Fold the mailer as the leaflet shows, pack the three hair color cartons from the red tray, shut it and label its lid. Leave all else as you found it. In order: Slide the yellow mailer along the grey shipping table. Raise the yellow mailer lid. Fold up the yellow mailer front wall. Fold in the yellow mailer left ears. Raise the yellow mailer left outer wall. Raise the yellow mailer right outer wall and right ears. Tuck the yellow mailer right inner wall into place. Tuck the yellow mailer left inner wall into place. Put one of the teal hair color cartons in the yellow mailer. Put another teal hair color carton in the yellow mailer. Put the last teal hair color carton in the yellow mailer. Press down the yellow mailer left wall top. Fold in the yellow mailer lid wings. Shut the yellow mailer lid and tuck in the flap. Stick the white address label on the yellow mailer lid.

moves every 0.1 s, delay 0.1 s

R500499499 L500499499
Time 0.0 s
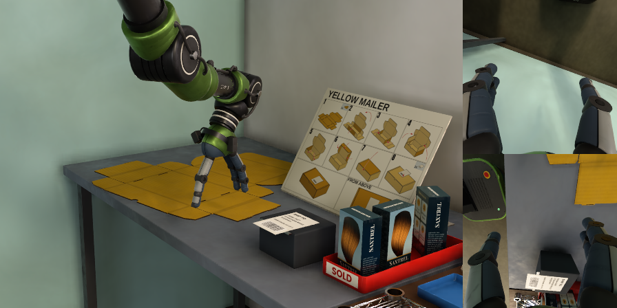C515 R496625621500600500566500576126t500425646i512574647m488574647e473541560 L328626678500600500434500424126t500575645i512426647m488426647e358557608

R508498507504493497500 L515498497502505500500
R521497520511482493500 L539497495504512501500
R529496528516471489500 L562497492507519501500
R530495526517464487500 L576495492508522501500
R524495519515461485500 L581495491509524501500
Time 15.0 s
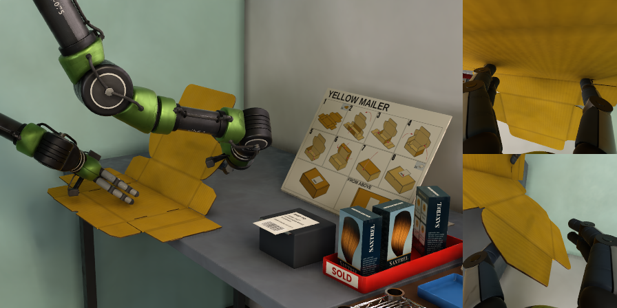C515 R488609670442506582472405487090t500446646i512553647m488553647e439561592 L433646688577559524466506594126t500576645i512424646m488426647e323568673

R460478465502486506500 Lt500496502i500505502
R456488465501490504500
R453497465501493502500
R453506466t500502501 Li500506502
R454514467500497501500t500501501 Lt500495502i500506503
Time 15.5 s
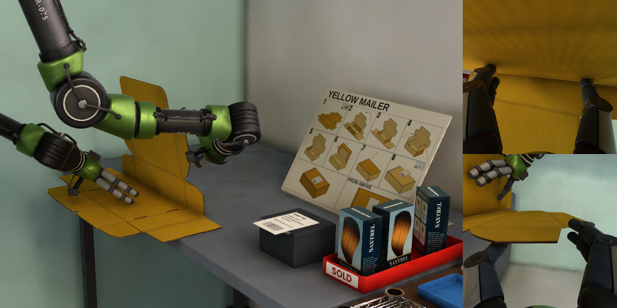C515 R471602655430501571480404481086t500450645i512553647m488553647e428566586 L433646688577559524466506594126t500576645i512425646m488426647e323568673

R458521470t500500501
R462525474t500499500
R471523481t500498500
R483515488t500498499 Li500507502
R500501500t500498499
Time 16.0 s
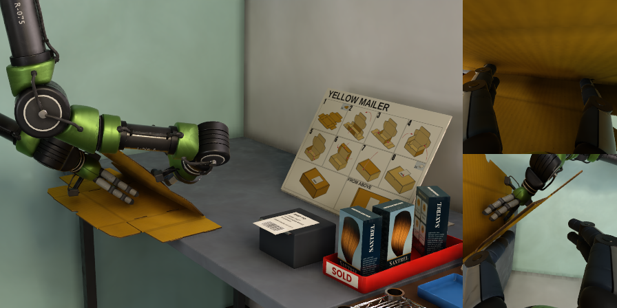C515 R455611644429500570480404480087t500449646i512553647m488553647e413570580 L433646688577559524466506594126t500576645i512425646m488426647e323568673

R517485512t500498499 Lt500494503
R532476523500500500500t500497500 Li500508503
R541474530t500497500
R546479534500501500500
R548486535500502500500
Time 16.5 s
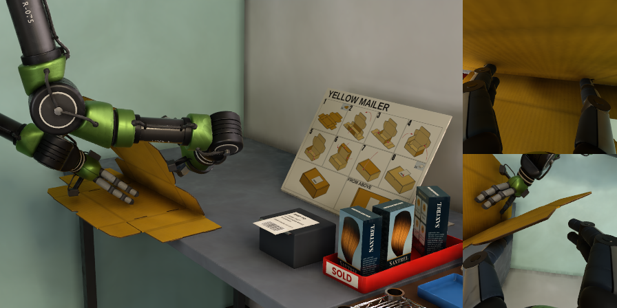C515 R464604651429500570481404480089t500446646i512553647m488553647e419569582 L433646688577559524466506594126t500576646i512425646m488426647e323568673

R548495536500505499500 Li500509503
R546505536499509498500 Lt500493502
R542515536498512496500
R538525534497515494500 Li500510504
R535527521497515493500t500501500
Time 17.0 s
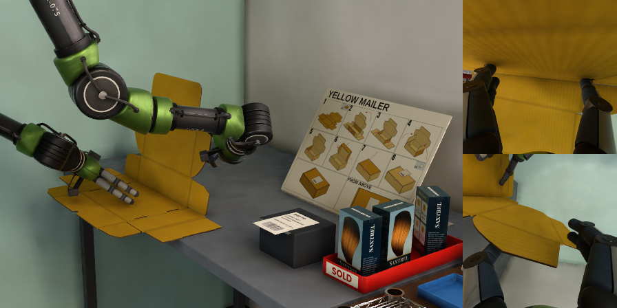C515 R483605665436502577477404483090t500445645i512553647m488553647e437563590 L433646688577559524466506594126t500576645i512425646m488426647e323568673

R535523498497512494500
R537517477497509495500 Lt500493503i500511504
R538513465497507497500 Lt500493503
R531510468498505498500
R520506480 Li500512504
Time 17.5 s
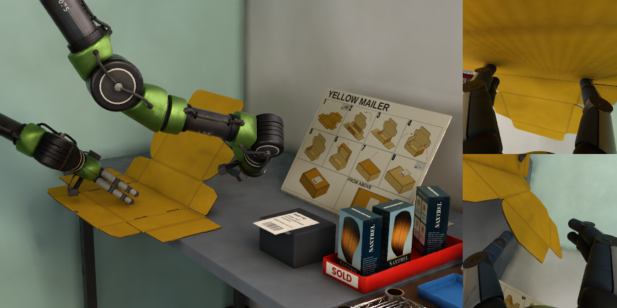C515 R499614662448509585468406491090t500446645i512553647m488553647e445559591 L433646688577559524466506594126t500576645i512425646m488426647e323568673

Lt500492503
R502500498
Li500512504
hold
hold
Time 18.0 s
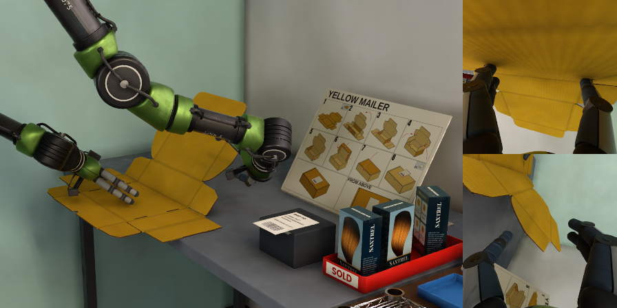C515 R502615658449510586467406492090t500446645i512553647m488553647e449557589 L433646688577559524466506594126t500576645i512425646m488426647e323568673

Lt500491504i500513504
R500500501
R500500502
hold
Li500514504
hold
Li500514505
Lt500490503
R497500500499500499500t500496500i500505500m500504500 L499507501t500490502i500513503m500504500
R486501500494502497500t500487500i500513500m500513500 L499502501t500486500i500515501m500512500
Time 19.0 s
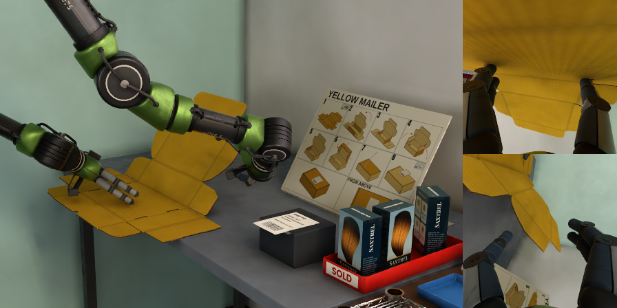C515 R502615659449510586467406492090t500446645i512553647m488553647e449557589 L433646688577559524466506594126t500576646i512425646m488426647e323568673

R472501499488504494500t500481500i500519500m500519500 L499496501t500487500i500514501m500512500
R459501499483505491500t500486501i500513500m500514500 L498490500t500487500i500515501m500511499
R446501500477507488500i500510499m500510499 L492483496497499502500t500488500i500515501m500511499
R437503501472508485500t500496500 L484476491493497503500t500488500i500513500m500512500
R433506504468510483500 L472475483487495505500t500488500i500513500m500513500
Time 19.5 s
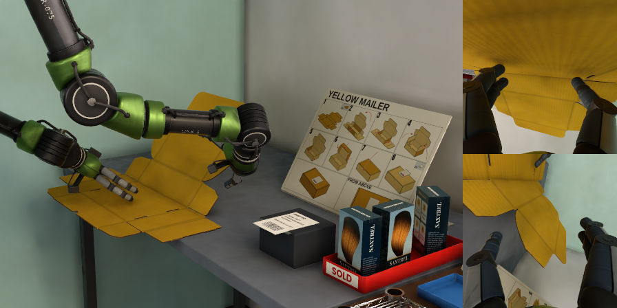C515 R492616659455529584459409510126t500428646i512571647m488572647e429566586 L433643688576560524467506594102t500560645i512440646m488442646e321568673

R434510507467510482500 L463477477482493506500t500488500i500513500m500513500
R439514511466511482500 L457480473477491507500t500490500i500512500m500505500
R444519514466511482500 L456482472474489507500t500495500i500506500m500505500
R451524518466511482500 L457484472472489506500t500499500i500501500m500501500
R455528521466510482500 L458487473471488504500t500492499i500506500m500508500
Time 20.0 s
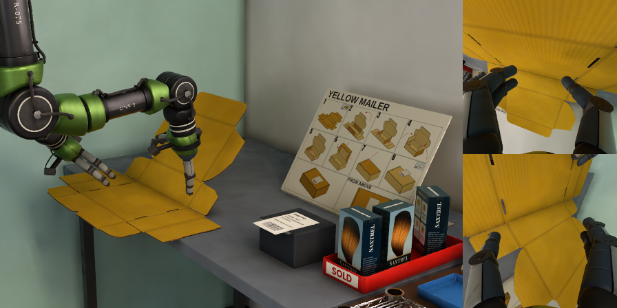C515 R465622662479574564445437555126t500425646i512574646m488574646e404570578 L418634679569571515456525586070t500544645i512457646m488456646e309564678

R460533525466510482500 L461490476470487502500t500498500i500502500m500502500
R464535529466510481500 L464493478470487501500t500494500i500505500m500504500
R471539528470509483500 L468496481470486499500t500502500i500499500m500499500
R478540524476507486500 L471499484471486497500t500502500i500499500
R486537515485505492500 L475503486472484495500
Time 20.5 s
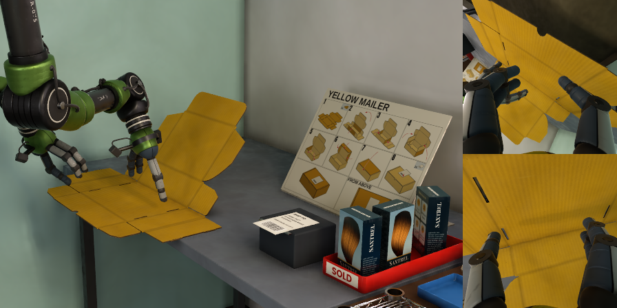C515 R450637671508597522446486583126t500425646i512574646m488574646e408569593 L403630669566575496441554560061t500539645i512461646m488461646e295557680

R493532506492502496500 L479506488472484493500
R497521500 L484509490473483492500
L487511492475482491500
R499511496i500495502 L492515495476481490500
Ri500494503 L496518499477480488500
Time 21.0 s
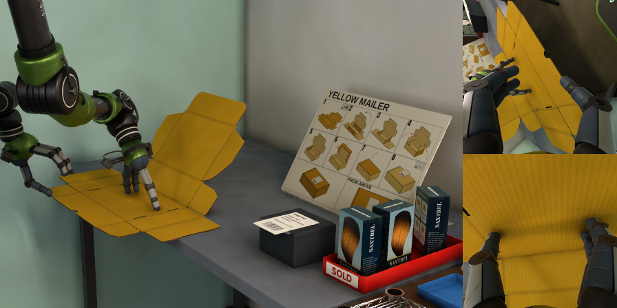C515 R447646675516598510449500586126t500425646i512578644m488574646e410565605 L395632665573566485437574523065t500541645i512459646m488460646e284551667

Ri500493503 L500521502478480487500
Ri500493504 L504523504480479487500
R499511496498500500500i500492504 L507525506481479487500
Rt500501500 L510525507483479488500
Ri500491504 L508519506488485492500
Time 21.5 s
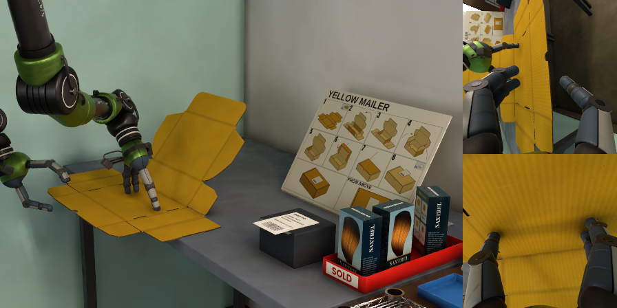C515 R447646675515598510449499586126t500424645i512577645m488574646e410565605 L394641665588546491453585478065t500541645i512459646m488460646e288551647

Ri500491504
Ri500490504 L502504502498497499500
Ri500489504
Ri500489504
Rt500502501i500488504
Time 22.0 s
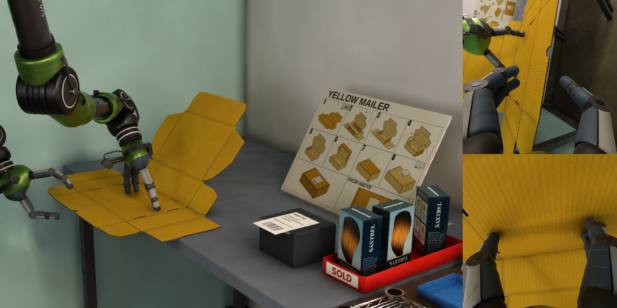C515 R447646676515598511449499586126t500424645i512577646m488574646e410566605 L396646667592539499463585463065t500541645i512459646m488460646e292553646

L504499504
Ri500488504 L513498512
Rt500503502i500487505 L519493518499499500500
Rt500504502 L521484518497497501500
Ri500486505 L517475515495495502500
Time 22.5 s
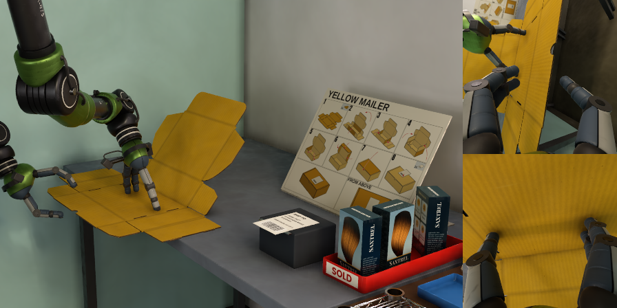C515 R447646676515598511449498586126t500423645i512576646m488574646e410566605 L398645669592539499463585463065t500541645i512459646m488460646e296555643

L515466514492492503500
Rt500504502i500485505 L515463515490489504500
L518464517489488504500
Ri500484505 L523469520489487504500t500494500
Rt500505502i500484505 L529476524490487503500t500491500
